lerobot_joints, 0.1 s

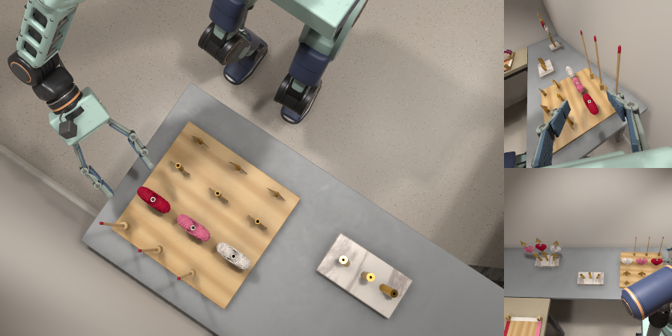R joints 26 53 -2 98 66 66 32, 551 -18 929, 26 78 -57, 95 -32 -1, 85. Torso joints 411. Base. Camera 516 261 2158, -10 -6 -99, -57 82 0
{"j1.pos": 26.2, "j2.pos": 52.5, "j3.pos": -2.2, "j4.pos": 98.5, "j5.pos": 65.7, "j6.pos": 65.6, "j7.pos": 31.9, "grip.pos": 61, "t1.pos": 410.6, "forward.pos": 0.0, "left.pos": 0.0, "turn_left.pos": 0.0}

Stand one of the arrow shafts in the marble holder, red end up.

{"j1.pos": 27.0, "j2.pos": 58.8, "j3.pos": -3.0, "j4.pos": 87.0, "j5.pos": 63.2, "j6.pos": 69.2, "j7.pos": 36.2, "grip.pos": 32, "t1.pos": 410.5, "forward.pos": 0.0, "left.pos": 0.0, "turn_left.pos": 0.0}
